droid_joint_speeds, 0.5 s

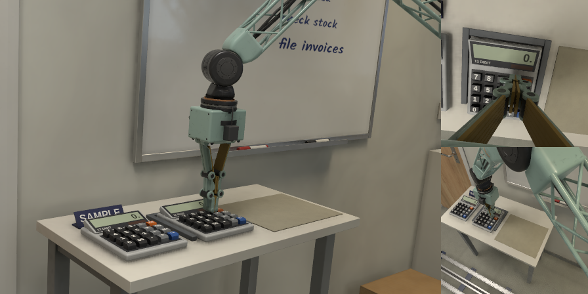R joints 27 56 80 0 43 63, 851 -416 852, 0 0 -100, -100 0 0, 0. Torso joints 152. Base. Camera 1763 560 1248, -68 -71 -19, -73 68 8

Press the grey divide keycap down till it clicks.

[-0.05, -0.07, 0.07, 0.00, 0.00, 0.05, 1.00, 0.000, 0.000, 0.000, 0.000]
